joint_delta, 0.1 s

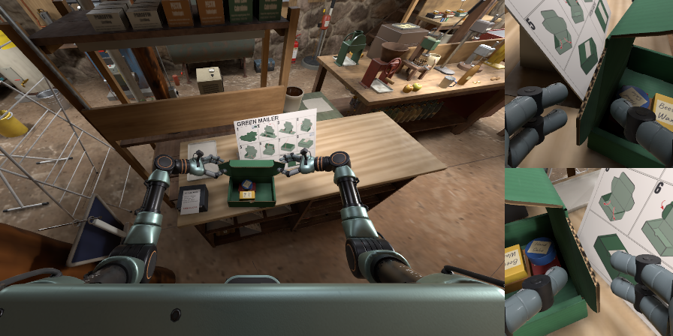R joints 19 12 76 71 -77 13, 593 -134 1016, 32 83 -47, 93 -36 0, 34, tips 0 -26 145, 12 25 147, -12 25 146. L joints 16 13 80 71 -74 16, 587 138 1015, 36 -81 -47, -91 -41 0, 34, tips 0 26 145, 12 -25 147, -12 -25 147. Torso joints 865. Base. Head 0 53. Camera 128 0 1618, 60 0 -80, 0 -100 0

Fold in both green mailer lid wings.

R499499500500500500498t500502500i500497500m500498500 L500500500500500500498t500498500i500502500m500502500 B500500500
